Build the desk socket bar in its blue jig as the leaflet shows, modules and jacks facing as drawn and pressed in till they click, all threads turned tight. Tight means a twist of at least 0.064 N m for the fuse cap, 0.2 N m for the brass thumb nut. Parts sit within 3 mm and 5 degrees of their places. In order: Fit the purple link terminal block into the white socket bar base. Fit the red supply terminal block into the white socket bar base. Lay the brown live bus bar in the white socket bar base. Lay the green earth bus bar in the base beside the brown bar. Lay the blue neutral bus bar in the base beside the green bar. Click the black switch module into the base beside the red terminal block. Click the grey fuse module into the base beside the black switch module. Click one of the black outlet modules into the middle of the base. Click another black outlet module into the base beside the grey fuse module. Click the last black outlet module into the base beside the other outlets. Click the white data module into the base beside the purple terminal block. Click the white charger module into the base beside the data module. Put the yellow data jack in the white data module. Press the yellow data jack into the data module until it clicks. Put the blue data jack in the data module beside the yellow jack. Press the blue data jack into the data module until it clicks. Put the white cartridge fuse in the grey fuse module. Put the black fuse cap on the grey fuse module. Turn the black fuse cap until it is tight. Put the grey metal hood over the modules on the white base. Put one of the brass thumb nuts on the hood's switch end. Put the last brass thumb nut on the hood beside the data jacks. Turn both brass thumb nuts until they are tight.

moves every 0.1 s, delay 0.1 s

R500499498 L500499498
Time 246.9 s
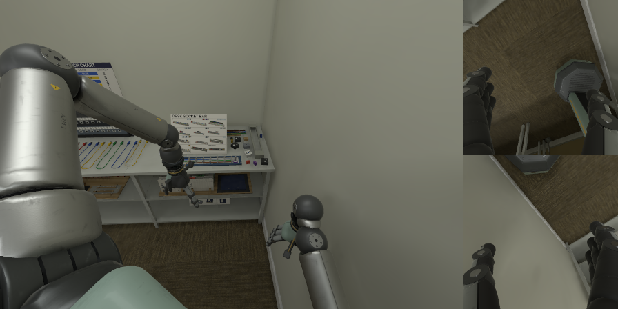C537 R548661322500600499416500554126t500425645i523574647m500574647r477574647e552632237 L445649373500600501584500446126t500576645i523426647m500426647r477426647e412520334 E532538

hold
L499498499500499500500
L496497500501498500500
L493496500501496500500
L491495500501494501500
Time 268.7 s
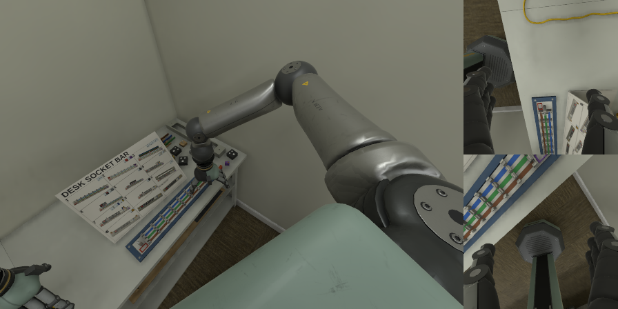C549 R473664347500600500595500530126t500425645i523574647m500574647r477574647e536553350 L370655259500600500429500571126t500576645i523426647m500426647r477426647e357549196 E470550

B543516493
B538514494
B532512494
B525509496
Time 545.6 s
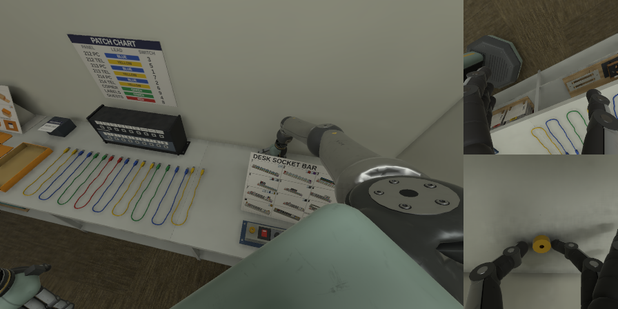C549 R559703413498598517400497504029t500474645i523601631m500521647r477602630e564590339 L369655260500600500429500571126t500576645i523426647m500426647r477426647e356548196 E470550

Rt500505500m500495500
Rt500505500m500495500
Rt500505500m500499500
Rt500507498i500501499m500489496r500499501
Rt500515494i500498502m500477489r500496503
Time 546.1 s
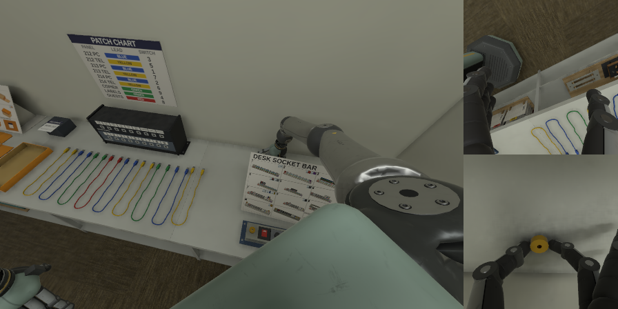C549 R560703413498598517400497504022t500478645i523601631m500518647r477602630e564590339 L369655260500600500429500571126t500576645i523426647m500426647r477426647e356548196 E470550

Rt500521491i500495504m500468483r500493506
Ri500493506m500470484r500493505
Rt500520492i500492506r500494505
Rt500513495i500493505m500486494r500494505
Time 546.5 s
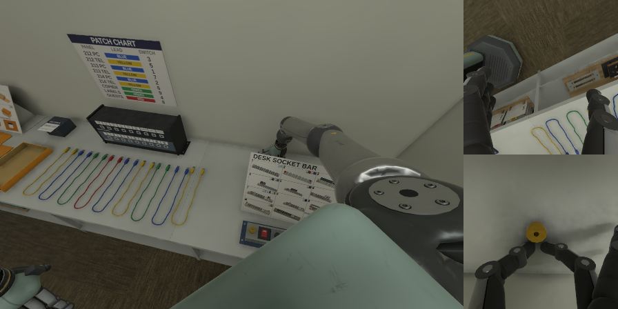C549 R559704413497598517400497504000t500488641i523595635m500500639r477596635e564590338 L369655259500600500429500571126t500576645i523426647m500426647r477426647e356548196 E470550

Rt500513495i500494504r500493504
Rt500495504i500511491m500511508r500509493
Rt500498503m500507506
Rt500500502m500505505
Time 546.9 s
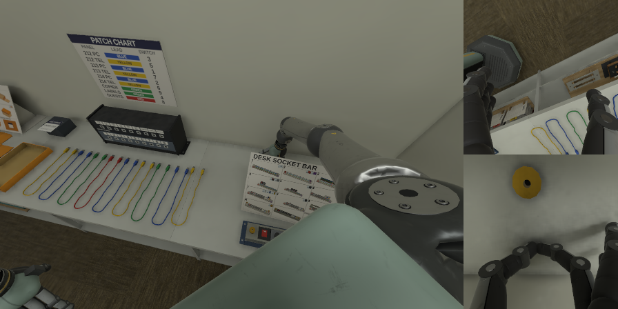C549 R559704413497598517400496504000t500487643i523594636m500503643r477595636e564590338 L369655259500600500429500571126t500576645i523426647m500426647r477426647e356548196 E470550

Rt500501502m500499502
R500499499t500502501
Rt500499501m500505500
R500491498500496500500t500495501m500509500
